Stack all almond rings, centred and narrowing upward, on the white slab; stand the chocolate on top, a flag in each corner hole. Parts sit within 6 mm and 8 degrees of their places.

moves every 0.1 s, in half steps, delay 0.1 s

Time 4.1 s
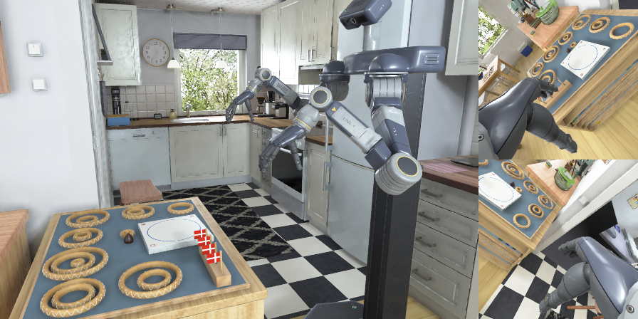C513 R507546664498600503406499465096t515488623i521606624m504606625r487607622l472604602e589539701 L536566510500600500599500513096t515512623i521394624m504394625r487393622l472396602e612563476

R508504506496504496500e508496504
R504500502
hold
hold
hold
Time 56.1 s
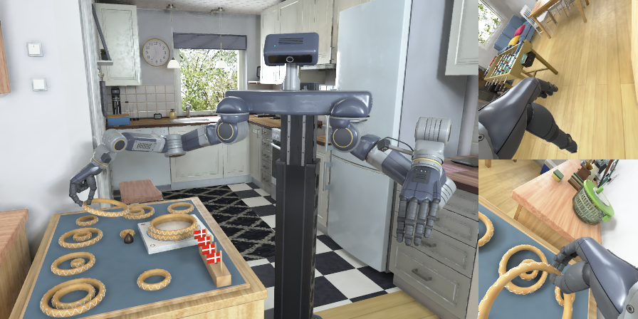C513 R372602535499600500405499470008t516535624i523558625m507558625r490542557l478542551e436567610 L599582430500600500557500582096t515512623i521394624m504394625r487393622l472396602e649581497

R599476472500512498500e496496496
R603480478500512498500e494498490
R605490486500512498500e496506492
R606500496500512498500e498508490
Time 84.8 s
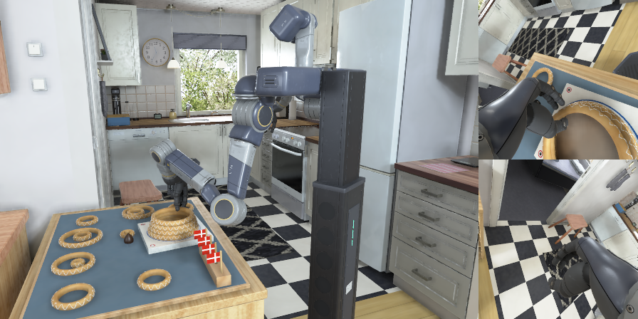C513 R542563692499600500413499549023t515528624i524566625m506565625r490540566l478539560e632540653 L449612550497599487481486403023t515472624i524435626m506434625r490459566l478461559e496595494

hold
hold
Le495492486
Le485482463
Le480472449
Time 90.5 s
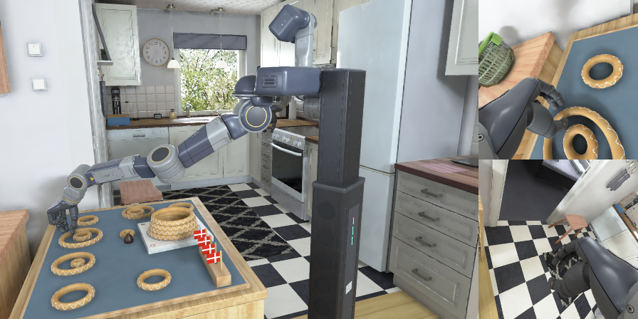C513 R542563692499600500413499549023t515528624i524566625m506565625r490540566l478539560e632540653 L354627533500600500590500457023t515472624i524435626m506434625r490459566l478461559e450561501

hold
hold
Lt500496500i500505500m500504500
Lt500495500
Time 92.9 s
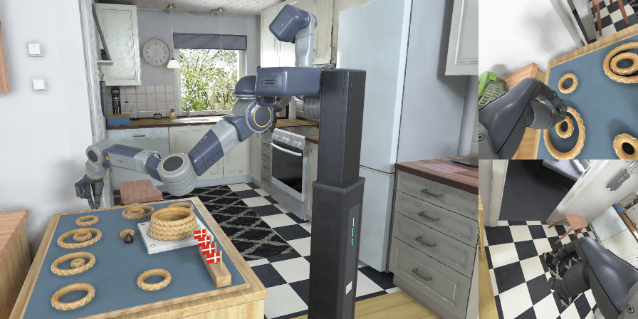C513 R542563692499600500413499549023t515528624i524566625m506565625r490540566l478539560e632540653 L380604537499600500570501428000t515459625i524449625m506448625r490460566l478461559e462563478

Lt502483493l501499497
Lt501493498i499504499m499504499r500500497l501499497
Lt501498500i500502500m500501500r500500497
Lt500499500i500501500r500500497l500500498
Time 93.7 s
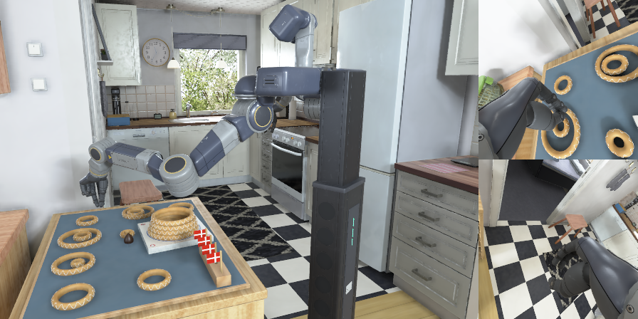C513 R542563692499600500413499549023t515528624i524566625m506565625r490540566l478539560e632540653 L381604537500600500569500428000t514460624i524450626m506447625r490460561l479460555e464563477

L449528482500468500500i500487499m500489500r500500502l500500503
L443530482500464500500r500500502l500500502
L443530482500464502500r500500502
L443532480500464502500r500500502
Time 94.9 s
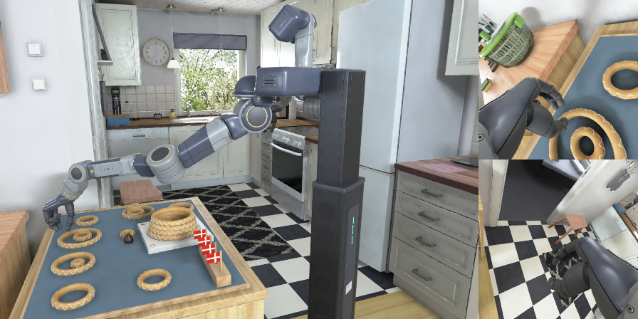C513 R542563692499600500413499549023t515528624i524566625m506565625r490540566l478539560e632540653 L352622528500600500598500481022t515472624i524435625m506434625r490460566l479461559e451560497

hold
L502506500
L502514500498500498500
L502516500
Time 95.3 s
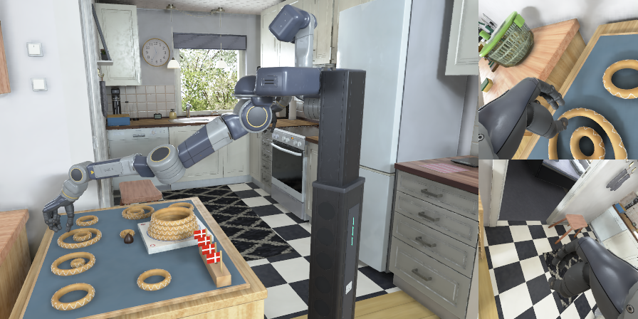C513 R542563692499600500413499549023t515528624i524566625m506565625r490540566l478539560e632540653 L352624528500600500598500482022t515472624i524435625m506434625r490460566l479461559e451560498

L502512500
L504512498
L502512498
L502512498
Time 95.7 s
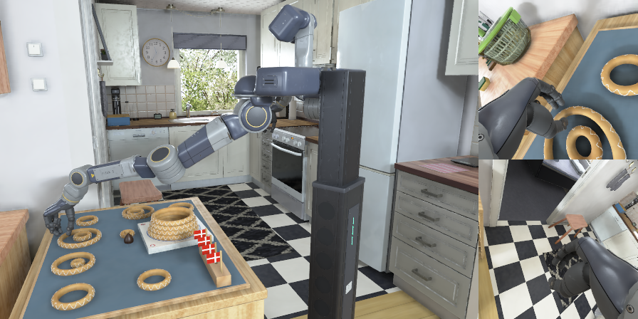C513 R542563692499600500413499549023t515528624i524566625m506565625r490540566l478539560e632540653 L352627528501600499598499482022t515472624i524435625m506434625r490460566l479461559e450561500

L502510500
hold
hold
L502498498
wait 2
L502500498502500502500
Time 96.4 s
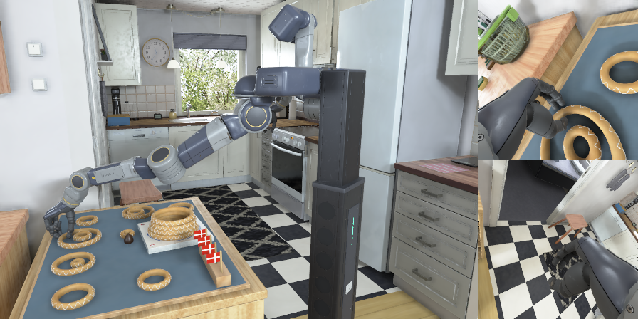C513 R542563692499600500413499549023t515528624i524566625m506565625r490540566l478539560e632540653 L352629528501600499598499482022t515472624i524435625m506434625r490460566l479461559e450561501

L502502498
hold
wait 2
Lt500496500i500505500m500505500
hold
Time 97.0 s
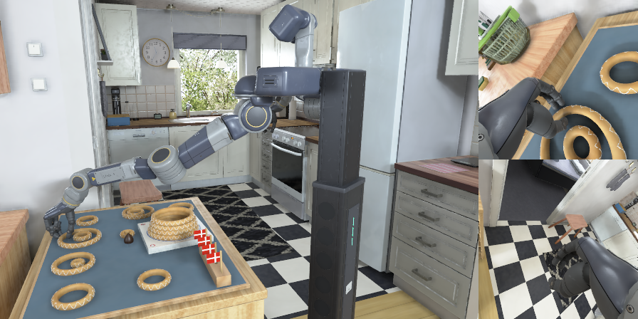C513 R542563692499600500413499549023t515528624i524566625m506565625r490540566l478539560e632540653 L352629528500600500598500482022t515472624i524435625m506434625r490460566l479461559e451561501

Li500505500m500505500
Lt500495500i500506500m500505500
Lt500495500i500505500m500505500
Lt500494500i500506500m500505500
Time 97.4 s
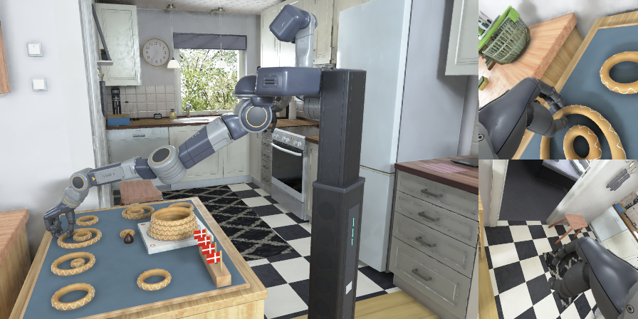C513 R542563692499600500413499549023t515528624i524566625m506565625r490540566l478539560e632540653 L352629528500600500598500482015t515470625i524441626m506440625r490460566l479461559e451561501

Lt500493500i500506500m500505500
Lt500495499i499502499m500501499
Lt501488496i499504498m500504498r500500499l500500499
Lt502480493i498507497m500507496r500500497l500500497
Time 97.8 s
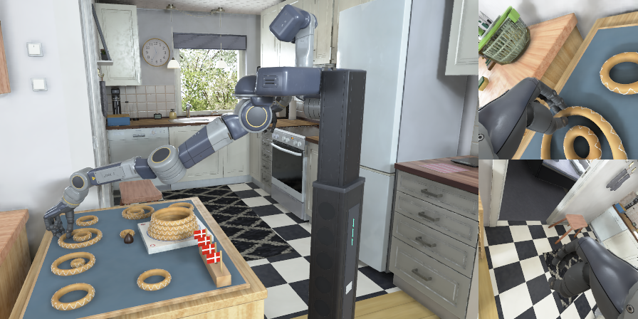C513 R542563692499600500413499549023t515528624i524566625m506565625r490540566l478539560e632540653 L352629528500600500598500482011t515470626i525445626m506444626r490460566l479461559e450561501

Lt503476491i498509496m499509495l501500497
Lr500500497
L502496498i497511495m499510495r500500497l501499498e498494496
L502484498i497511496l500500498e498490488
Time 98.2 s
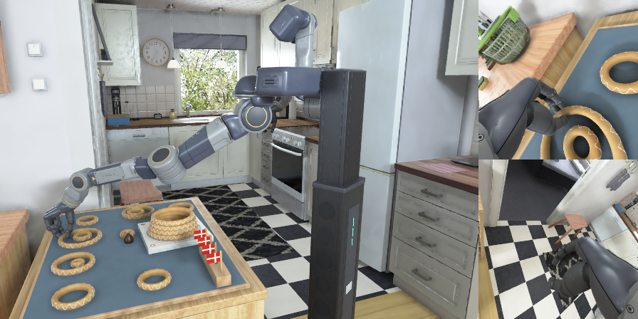C513 R542563692499600500413499549023t515528624i524566625m506565625r490540566l478539560e632540653 L352629528500600500598500482008t515468624i524445625m506444625r491460563l479461556e451561501

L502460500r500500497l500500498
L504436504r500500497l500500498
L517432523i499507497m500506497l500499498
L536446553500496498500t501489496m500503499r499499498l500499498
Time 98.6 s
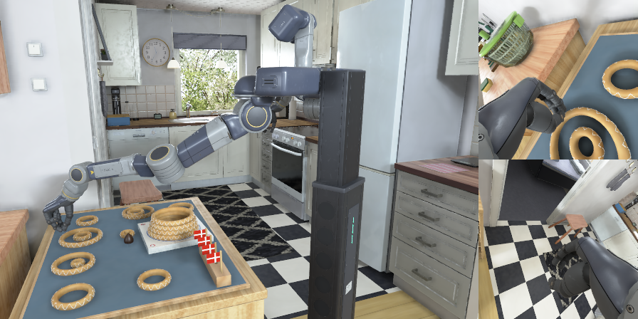C513 R541563692499600500413499549023t515528624i524566625m506565625r490540566l478539560e632540653 L352621529500600500598501482000t516457621i522449624m506450622r491460559l479460554e451559497

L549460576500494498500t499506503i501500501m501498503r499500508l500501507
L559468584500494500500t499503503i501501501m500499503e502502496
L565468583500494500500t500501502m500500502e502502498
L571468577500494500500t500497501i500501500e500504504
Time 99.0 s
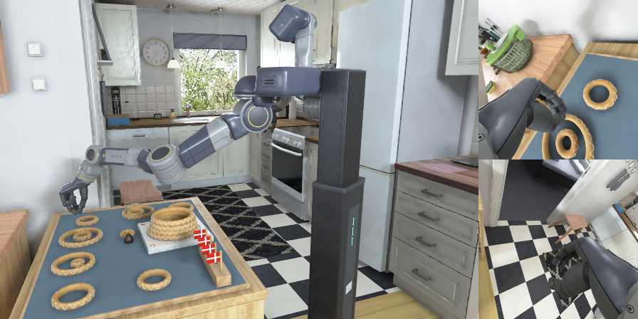C513 R542563692499600500413499549023t515528624i524566625m506565625r490540566l478539560e632540653 L361611544500600500599500485000t515460623i524449625m506449625r490460564l479461558e452559493

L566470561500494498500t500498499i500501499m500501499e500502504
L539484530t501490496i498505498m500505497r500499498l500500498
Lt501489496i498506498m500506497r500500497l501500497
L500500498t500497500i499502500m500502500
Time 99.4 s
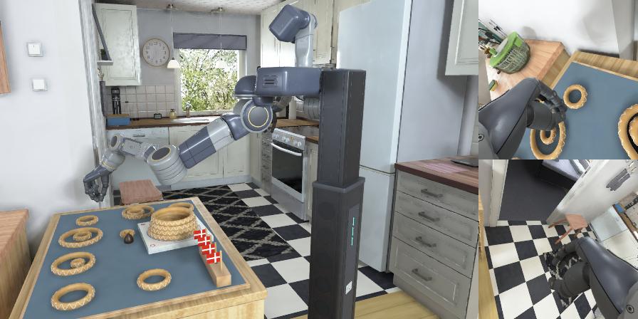C513 R542563692499600500413499549023t515528624i524566625m506565625r490540566l478539560e632540653 L374606556500600500599500489000t515459624i524450625m506450625r490460566l478461559e452560493

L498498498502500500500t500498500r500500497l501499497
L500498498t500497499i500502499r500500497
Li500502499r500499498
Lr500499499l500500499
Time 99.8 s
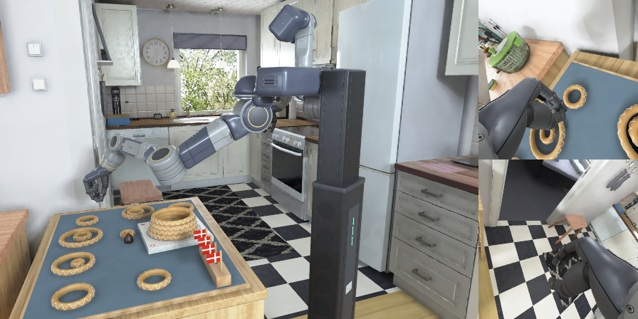C513 R542563692499600500413499549023t515528624i524566625m506565625r490540566l478539560e632540653 L374606556500600500599500489000t515459624i523450626m507450625r490460562l479460556e452560493

Lt500496499
L496502492t500499499i500499500m500499499l500500501
L489506482t500505500i500493501m500492500r500500502
L473516465500502500500t500512500i501489500m500486500l500500503
L458526446500506500500t500513501i500487500m500486501r500500502
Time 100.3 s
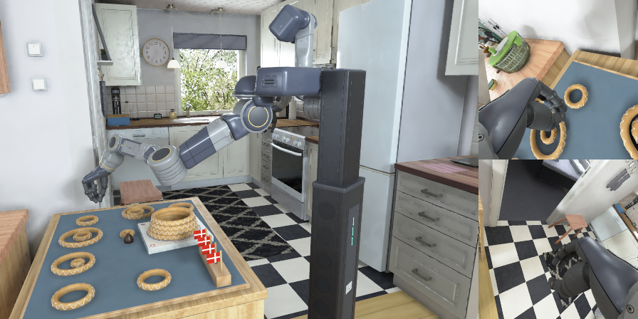C513 R542563692499600500413499549023t515528624i524566625m506565625r490540566l478539560e632540653 L373607554500600500599500489000t515459624i524448625m507448625r490459562l479460556e453560493

L449536432500506500500r500500502
L443542426500506502500t500504500m500497500r500500502l500500501e496496502
L445544430500506502500r500500502l500500501e492492512
L450540436500506502500
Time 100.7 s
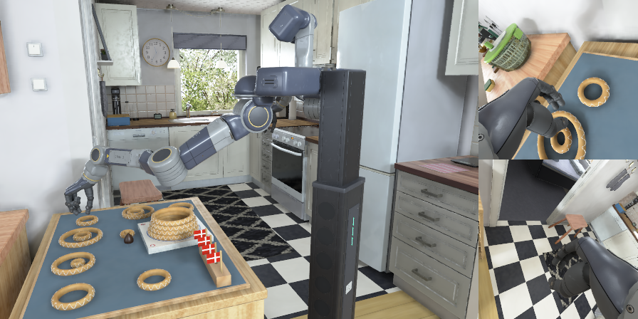C513 R542563692499600500413499549023t515528624i524566625m506565625r490540566l478539560e632540653 L361615541501600500599500485022t515472625i524435625m507434626r490459564l478460558e453560492

L464532451
L479520469r500501501l501501501
L491510486
L498502494
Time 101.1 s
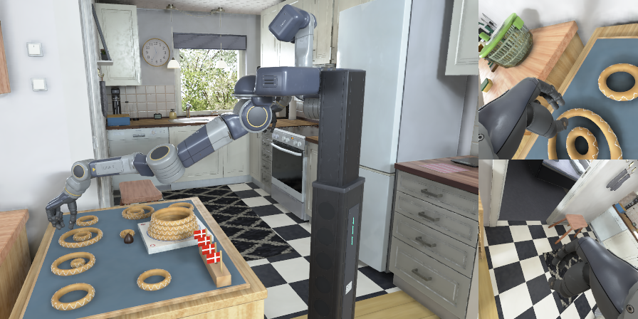C513 R542563692499600500413499549023t515528624i524566625m506565625r490540566l478539560e632540653 L353622530500600500598500482022t515472624i524435626m507435625r490459566l478460559e451559497

hold
hold
L502508500500502500500
L502516500
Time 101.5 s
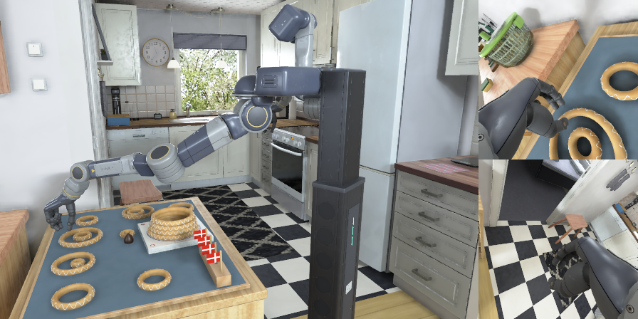C513 R542563692499600500413499549023t515528624i524566625m506565625r490540566l478539560e632540653 L352622529500600500598500482022t515472624i524435626m507435625r490460566l479461560e451559497

L502520500
L502520500
L502518500
L502514500
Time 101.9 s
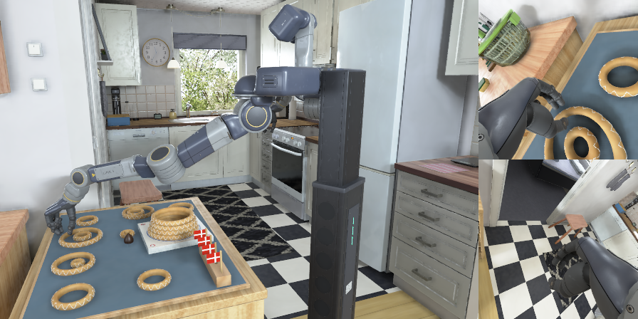C513 R542563692499600500413499549023t515528624i524566625m506565625r490540566l478539560e632540653 L352627529500600500598500481022t515472624i524435626m507435625r490460566l479461560e450560499

hold
hold
L502498498t500496500i500505500m500504500
Lt500495500m500505500
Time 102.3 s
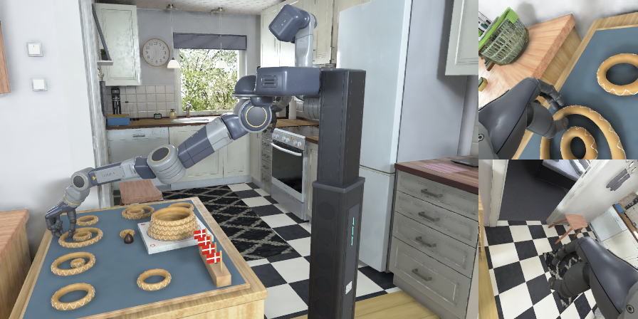C513 R542563692499600500413499549023t515528624i524566625m506565625r490540566l478539560e632540653 L352629530500600500598500481022t515472624i524435625m507435625r490460566l479461560e450561501

Li500506500m500505500
Lt500496500i500506500m500505500
Lt500496500i500506500m500505500
Lt500501500m500501500
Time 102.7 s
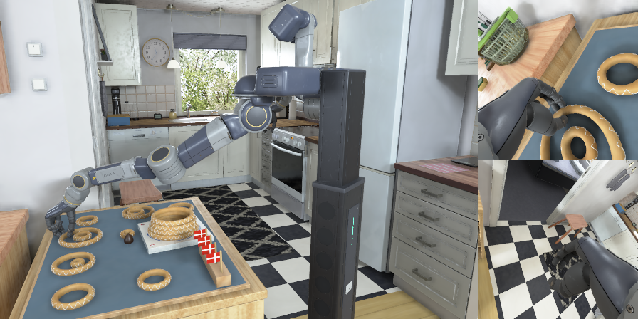C513 R542563692499600500413499549023t515528624i524566625m506565625r490540566l478539560e632540653 L352629529500600500598500481013t515468624i524440626m507440625r490460566l479461560e450561501

Lt501491497i499504498m499504498r500500499l500500499
Lt502481493i498507496m499507496r500500497l500500497
Lt503474490i497510495m499510495l501500497
Lt502476491i497511496r500500497
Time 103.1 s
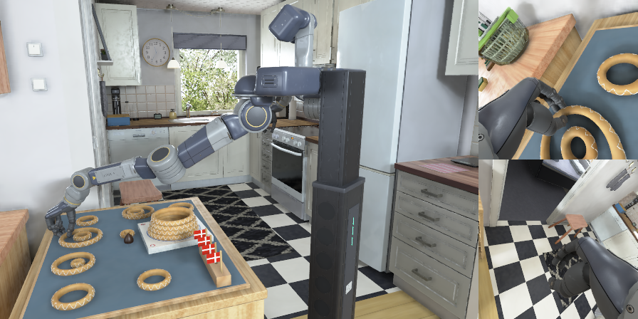C513 R542563692499600500413499549023t515528624i524566625m506565625r490540566l478539559e632540653 L352629529500600500598500481009t515467624i524443625m506442625r490460565l479461559e450561501

Li498512496m500511495r500500497l501499497
L502494500r500500497
L502490500r500500497l500500498
L502482498r500500497l500500498
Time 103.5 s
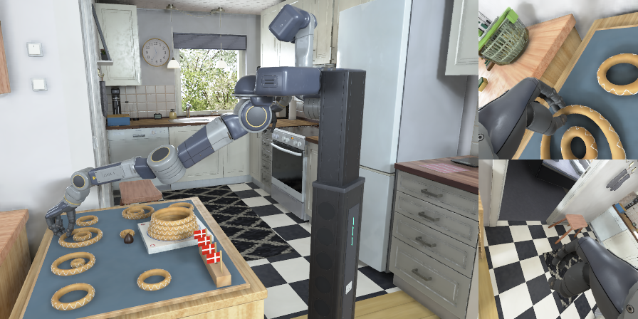C513 R542563692499600500413499549023t515528624i524566625m506565625r490540566l478539560e632540653 L352629529500600500598500481008t515465624i524443626m507442625r490460562l479460555e450561500

L502476498
L502472498
L502472498t503477491r500499498l500499498
L502472500
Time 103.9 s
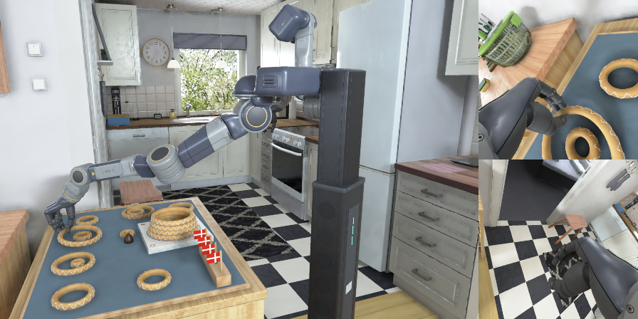C513 R542563692499600500413499549023t515528624i524566625m506565625r490540566l478539560e632540653 L352624529500600500598500481007t515466624i524444625m507442625r490460559l479460553e451560498

L502474500
L504480498m498510495r500499499l500499499
L502486498
L502492500
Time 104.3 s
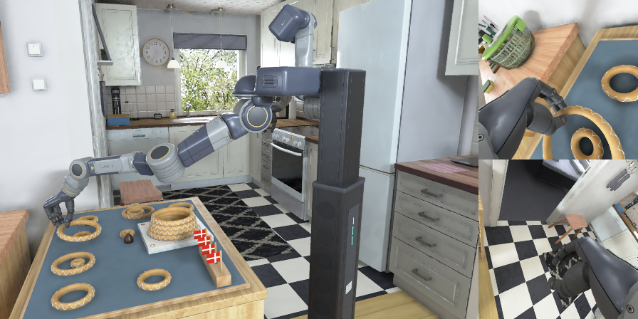C513 R542563692499600500413499549023t515528624i524566625m506565625r490540566l478539560e632540653 L352619529500600500598500481007t515466624i524444625m507443625r490459557l478459551e451559496

Lt504477491r499498499
hold
hold
L510494510e496494496
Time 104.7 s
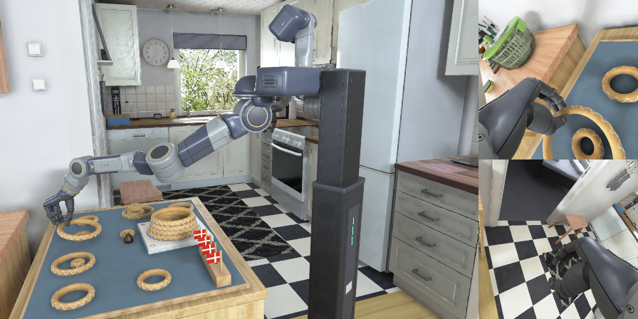C513 R542563692499600500413499549023t515528624i524566625m506565625r490540566l478539560e632540653 L352619529500600500598500481007t515466624i524444625m506443625r490457556l478458551e451558496

L517490525
L530482543500498498500
L544476564500494498500
L553470576500494500500
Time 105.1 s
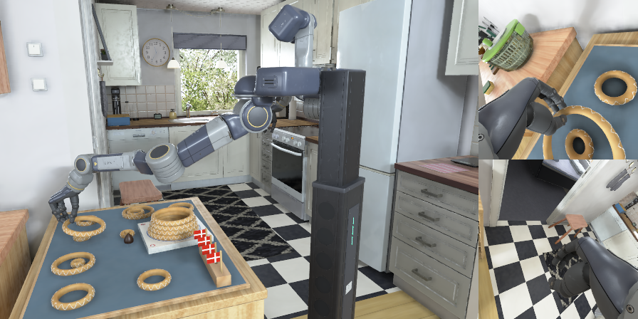C513 R542563692499600500413499549023t515528624i524566625m506565625r490540566l478539560e632540653 L354617533500600500598500481007t515466624i524444625m506443625r490457556l478458551e451558494

L563468579500494500500
L569466575500494498500e500500500
L573464569500492498500e498498502
L580460557500492500500e500502502
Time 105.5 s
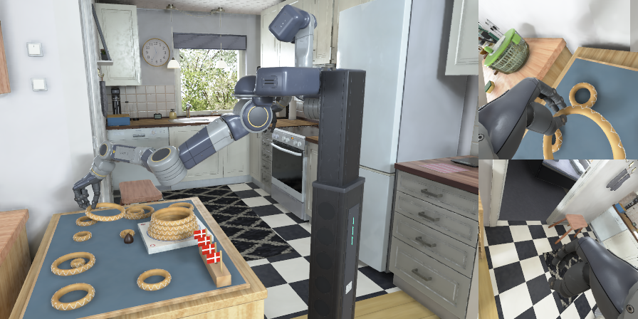C513 R542563692499600500413499549023t515528624i524566625m506565625r490540566l478539560e632540653 L369610552500600500599500487007t515466624i524444625m506443625r490457556l478458551e452560493

L588460547500492498500e504504498
L595460528500492498500e506504492
L598460510500490498500e511508484
L599460488500490498500e517510475
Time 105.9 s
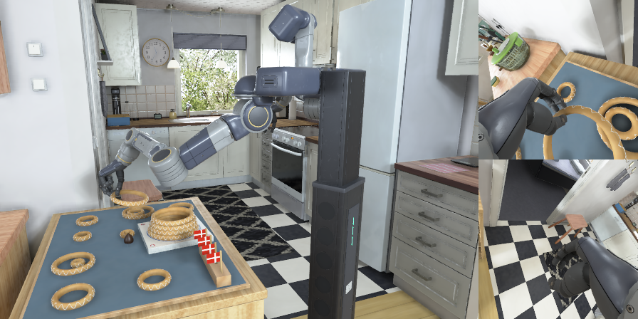C513 R542563692499600500413499549023t515528624i524566625m506565625r490540566l478539560e632540653 L388601563500600500600500493007t515466624i524444625m506443625r490457556l478458551e454561492

L595466468498492498500e525512465
L592478450498492498500e536516455
L587492437500492498500e548520448
L581506427500494496500e562524440
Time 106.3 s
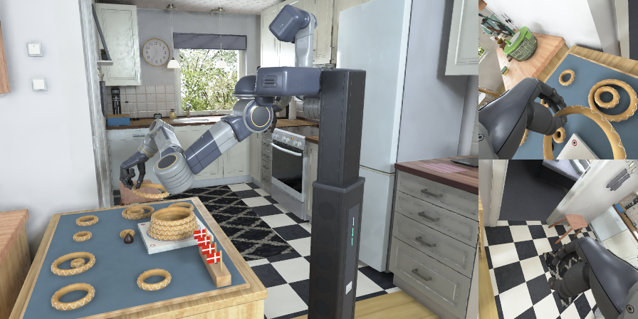C513 R542563692499600500413499549023t515528624i524566625m506565625r490540566l478539560e632540653 L409594557499600500600501500007t515466624i524444625m506443625r490457556l478458551e460564484

L575514421500494496500e574524439
L565516422498494498500i497511495m500508496e580520443
L555516430498496498500e580512449
L538512447500498498500e564506462
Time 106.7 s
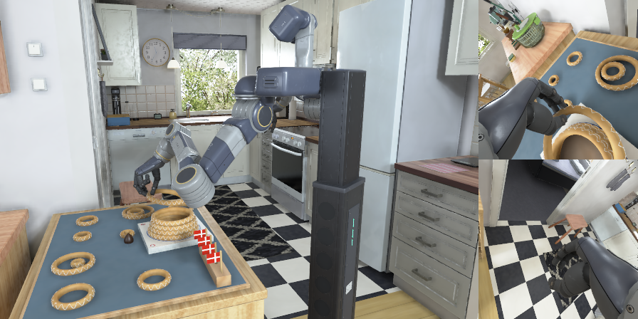C513 R542563692499600500413499549023t515528624i524566625m506565625r490540566l478539560e632540653 L425596541499600500600501506007t515466624i524444625m506443625r490457556l478458551e476569470

L523506467500498498500e539502477
L511504484
hold
hold
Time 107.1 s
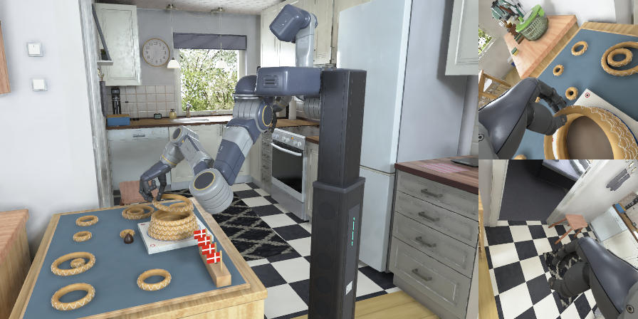C513 R542563692499600500413499549023t515528624i524566625m506565625r490540566l478539560e632540653 L431598533500600500600500507007t515466624i524444625m506443625r490457556l478458551e486570464

L502498498
hold
L500506498500500496500
L498516498500500490500
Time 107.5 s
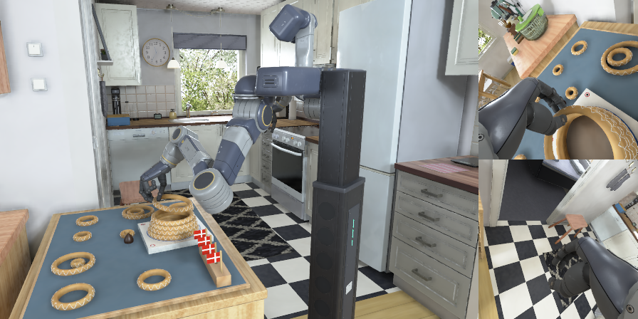C513 R542563692499600500413499549023t515528624i524566625m506565625r490540566l478539560e632540653 L431598533501600500600499507007t515466624i524444625m506443625r490457556l478458551e486570464

L498526498503500484500
L496532496503500482500
L496528496501500486500
L500520498500500490500
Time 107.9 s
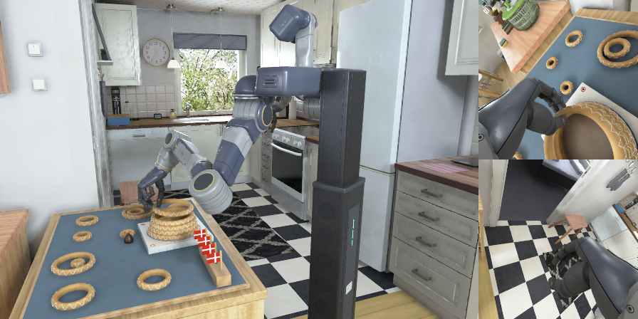C513 R542563692499600500413499549023t515528624i524566625m506565625r490540566l478539560e632540653 L430605532512599501599488507007t515466624i524444625m506443625r490457556l478458551e486571466

L502510498502500494500
hold
L500498498
hold
hold
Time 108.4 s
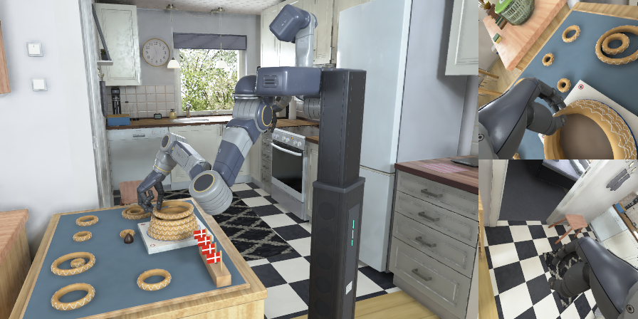C513 R542563692499600500413499549023t515528624i524566625m506565625r490540566l478539560e632540653 L430607532516599502599484507007t515466624i524444625m506443625r490457556l478458551e485572466

hold
hold
L500500496
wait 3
L502502498
L502508498
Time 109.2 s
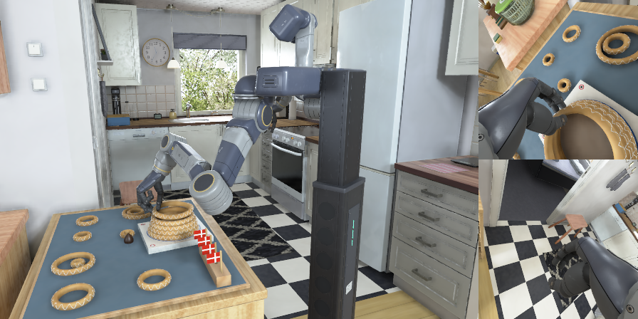C513 R542563692499600500413499549023t515528624i524566625m506565625r490540566l478539560e632540653 L430607532516599502599484507007t515466624i524444625m506443625r490457556l478458551e486572466

L502510498
L502508500t502482493i498508497m500506497
Lt501494498i499503499m500502499
Lt500501500i500499500m500499500
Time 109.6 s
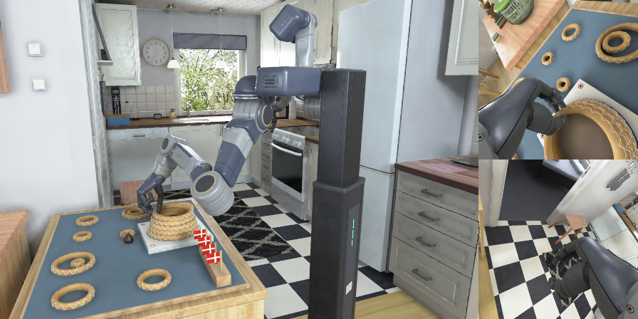C513 R542563692499600500413499549023t515528624i524566625m506565625r490540566l478539560e632540653 L430609532516599501599484507007t515466624i524444625m506443625r490457556l478458551e487573466

Lt500502500i500498500m500498500
Lt500503500i500497500m500497500
Lt500504500i500496500m500496500
Li500494500m500494500r500502504l500501504
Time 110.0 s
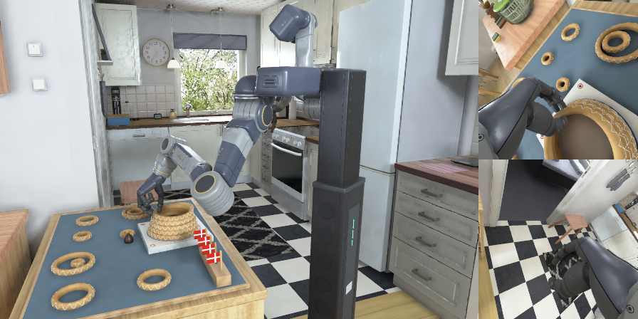C513 R542563692499600500413499549023t515528624i524566625m506565625r490540566l478539560e632540653 L430609532516599502599484507012t515469624i523441625m506440625r490457556l478458551e487573466

Li500495500r500501504l500501503
Li500496500r500502507l501502505
Ll500500503
Lr500500504l500500503
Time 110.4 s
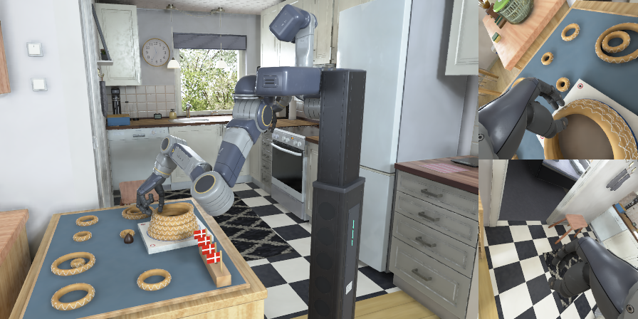C513 R542563692499600500413499549023t515528624i524566625m506565625r490540566l478539560e632540653 L430609532516599502599484507022t515472624i523435625m506435625r490459560l478460554e487573466

Lr500500502l500500503
Lr500500502l500500502
Ll501500501
Lr500500501l501500501
Lr500500501
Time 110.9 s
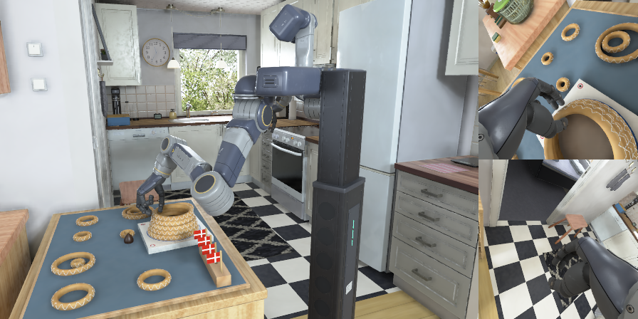C513 R542563692499600500413499549023t515528624i524566625m506565625r490540566l478539560e632540653 L430609532516599502599484507022t515472624i524434625m506435625r490460565l478460558e487573466

L502492498l500501501
L502480498
L502466498498500504500e484486495
L502456498498500508500e482482493
